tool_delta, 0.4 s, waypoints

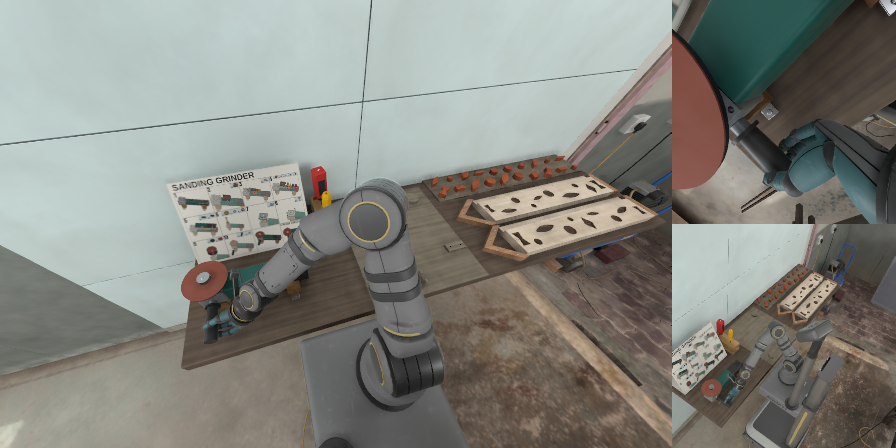R -314 607 169, -93 25 -27, 24 97 7, 22, tips 14 20 105, 19 55 105, 3 56 104. Base. Camera 675, 0 76 65, 100 0 0

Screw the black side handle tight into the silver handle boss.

R500500499502500500503t500498500i500501500m500501500 B500500500
